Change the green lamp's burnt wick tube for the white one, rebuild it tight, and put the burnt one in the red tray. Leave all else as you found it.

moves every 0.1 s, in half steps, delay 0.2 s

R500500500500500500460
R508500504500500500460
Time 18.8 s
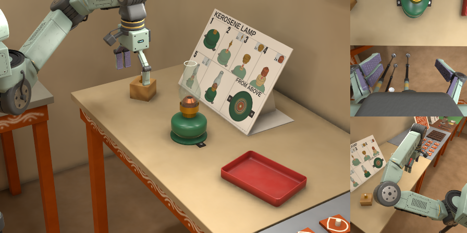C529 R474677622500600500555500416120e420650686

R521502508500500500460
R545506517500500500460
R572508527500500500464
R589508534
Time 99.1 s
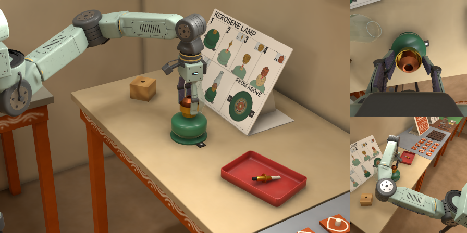C529 R514709641500600500542500409067e436664683

R500500500500400500500
R500500500500398500500
R500498500500398500500
R500498500500398500500
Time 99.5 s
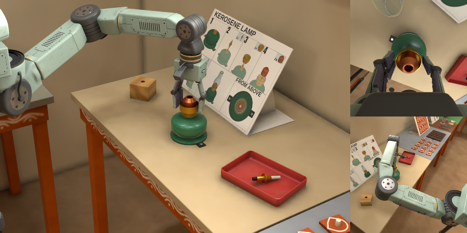C529 R514709641500600500592500461067e435660682

R500500500500400500500
R500500500499400498500
R500500500499398498500e496496501
R500500500500400500500
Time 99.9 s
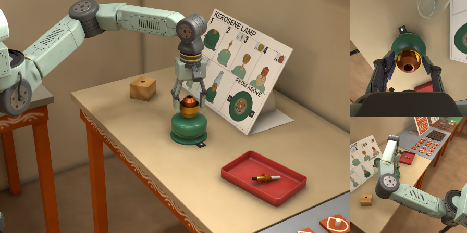C529 R514709641499600500594500533067e434656681

R500502500500400500500e499490496
R500500500500406500500e501506502
R498498501500442500500e504522507
R500500500500478500500
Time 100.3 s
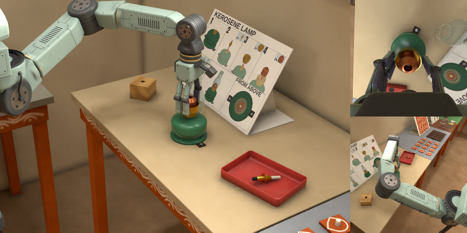C529 R514709641500600500547500588067e433653681

hold
hold
hold
hold
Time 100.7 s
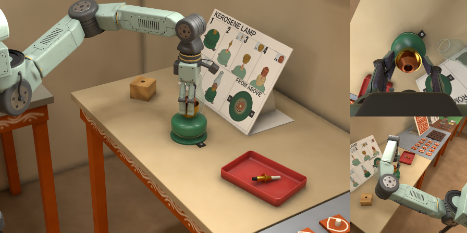C529 R514709641500600500522500597067e433656681

hold
R500502500
hold
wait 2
R500500500500502500480
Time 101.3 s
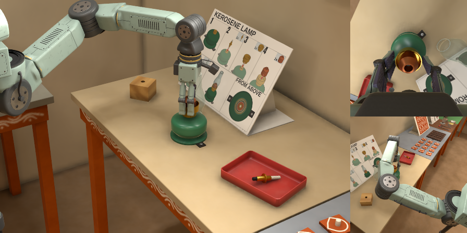C529 R514709641500600500523500597067e433656681

R500500500500506500500
R500500500500524500500
R500500500500546500500
R500500500500572500500
R500500500500592500500
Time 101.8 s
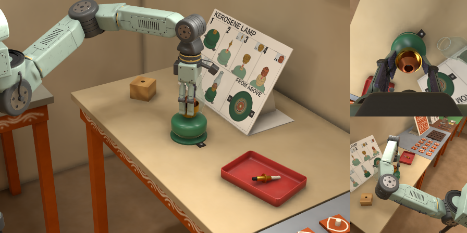C529 R514709641500600500530500595058e434657682

R500500500500602500500
R500500500500604500500
R500500500500606500500
R500500500500606500500
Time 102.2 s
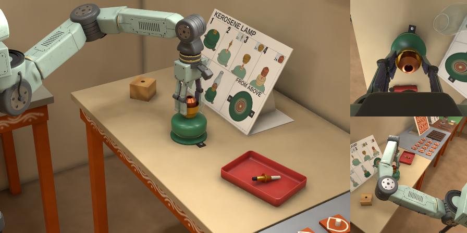C529 R514709641500600500579500561058e434660682

R500500500500606500500
R500500500500606500500
R500500500500604500500e500500500
R500500500500602500500e497488499
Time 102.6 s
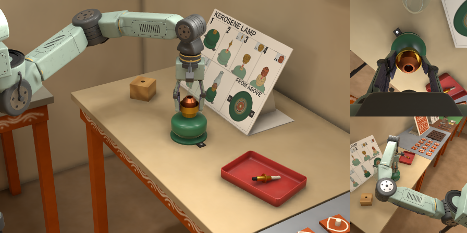C529 R514709641500600500599500487058e436665683

R500500500500590500500
R500500500500576500500
R500500500500560500500
R500500500500550500500
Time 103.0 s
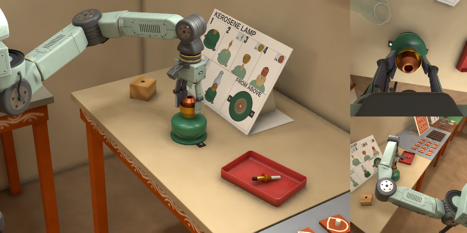C529 R514709641500600500566500425058e436664683

R500500500500530500500
hold
hold
hold
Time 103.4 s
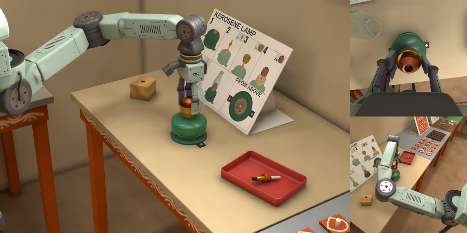C529 R514709641500600500538500408058e436666683

R498500501500530500500
R498500501500552500500
R498500501500544500500
hold
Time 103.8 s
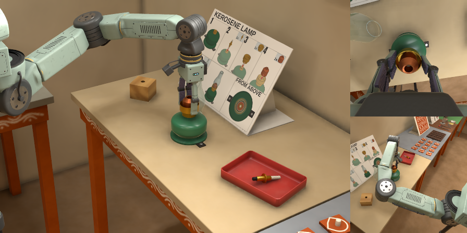C529 R514709641500600500531500405058e436666683

hold
hold
R500498500500504500510
hold
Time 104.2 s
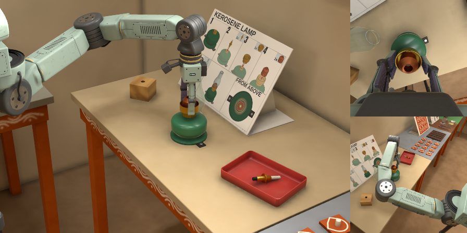C529 R514709641500600500513500401058e436667683

hold
hold
R500502500
hold
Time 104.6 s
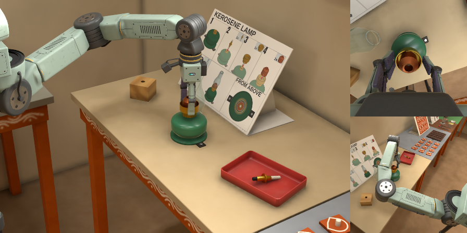C529 R514709641500600500512500401068e436667683

hold
hold
R500486500
R500468500e494466494
R501440502500498500500e491440486
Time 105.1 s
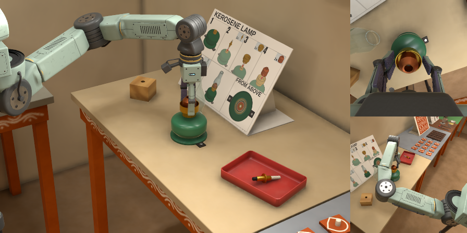C529 R514709641500600500512500401068e437667683

R501420508500496500500e491440484
R503420528500494500500
R507438553500492500500
R513464580500490500500
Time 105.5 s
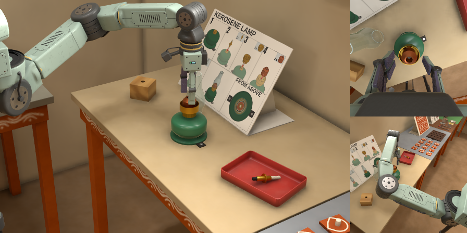C529 R514698642500600500513500401068e435657681

R515486596500490500500
R515500598500492500500
R513502592500492500500
R510508575502494499500
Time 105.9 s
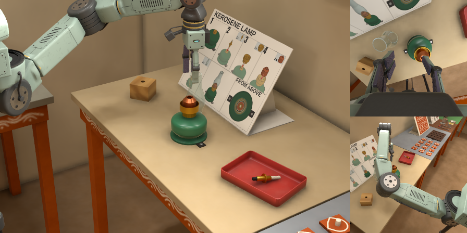C529 R516689657500600500520500402068e433654681

R508516556502496499500
R506520530502498499500
R504518511
R501512502
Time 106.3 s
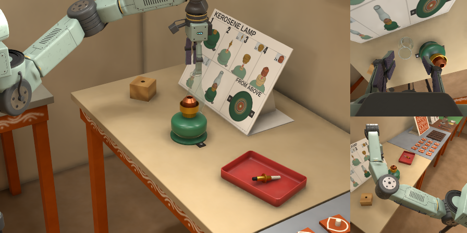C529 R519690673500600499524499403068e433656682

hold
hold
hold
R500512500
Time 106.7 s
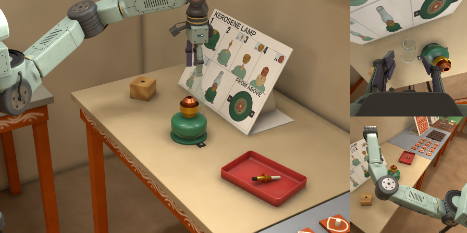C529 R519693675500600500524500403068e433657682

R500526500
R501542502
R500548500
R500540500
R500526500
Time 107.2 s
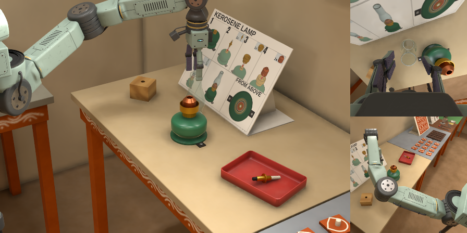C529 R519698675500600500524500403068e432660684

R500512500
hold
hold
hold
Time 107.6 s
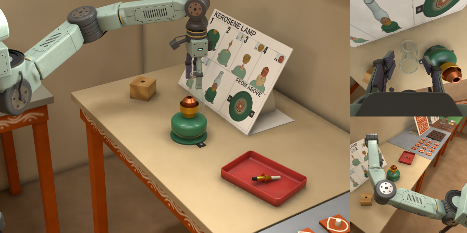C529 R519704675500600500524500403068e431663685

R500500500500498500461
hold
hold
hold
hold
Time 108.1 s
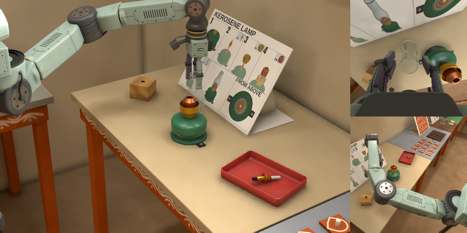C529 R519704675500600500525500403062e431663685

hold
hold
hold
hold
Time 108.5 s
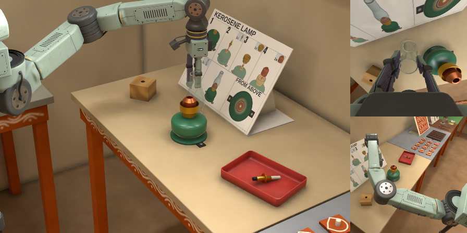C529 R519704675500600500525500403040e431663685

hold
hold
hold
R500486500
R500468500
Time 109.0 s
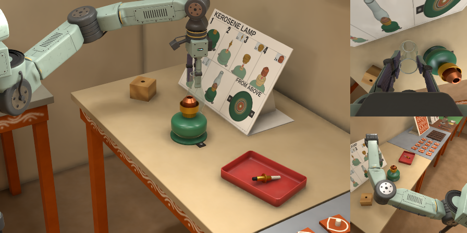C529 R519704675500600500525500403039e431663685

R500440500
R499416498
R501400497
R500398494
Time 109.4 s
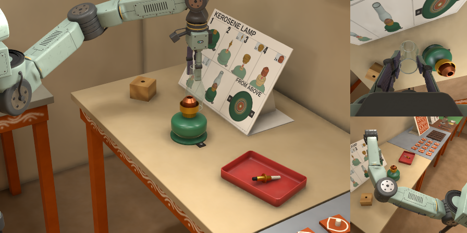C529 R519695675500600500525500403039e432660684

R496400476
R494410456
R490436430
R488462411
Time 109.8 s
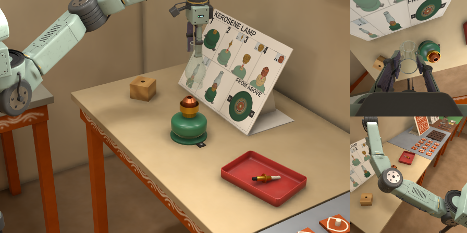C529 R519677673500600500525500403039e435649677

R485482402
R485494404
R488500418
R492504437
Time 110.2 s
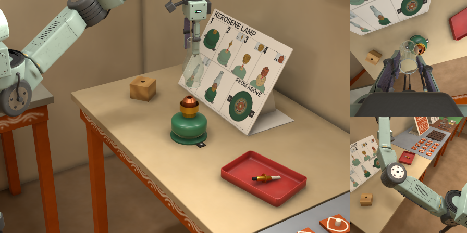C529 R516667653500600501525501403039e436644673

R494508462
R498514480
hold
hold
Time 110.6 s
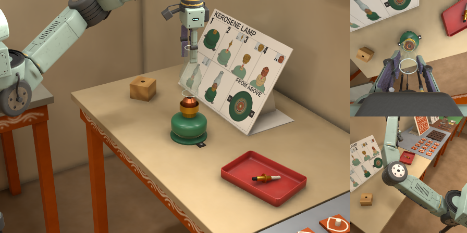C529 R514668641500600500525500403039e437643671

hold
R498510501
R496522501
R498532501
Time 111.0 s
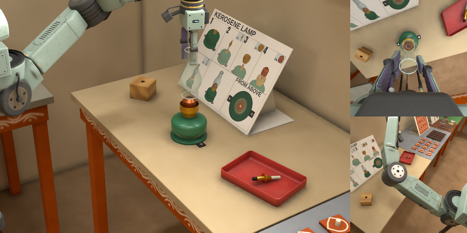C529 R514669641500600500525500403039e437644672

R500534500
R500530500
R498526501
R500520500
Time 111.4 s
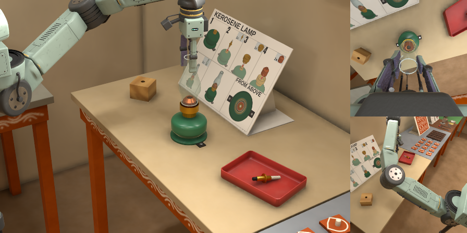C529 R514676641500600500525500403039e437646674

R500516500
R500510500
hold
hold
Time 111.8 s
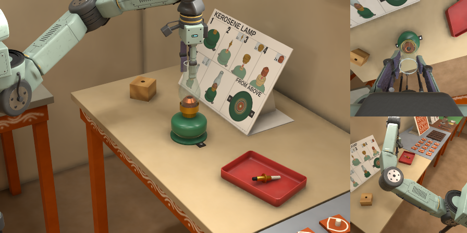C529 R514679641500600500525500403039e436649676

R500502500500500500521
hold
hold
hold
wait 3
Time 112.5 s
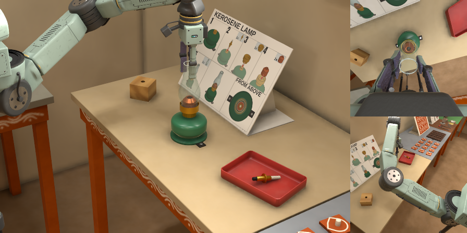C529 R514680641500600500525500403039e436649676

hold
hold
hold
hold
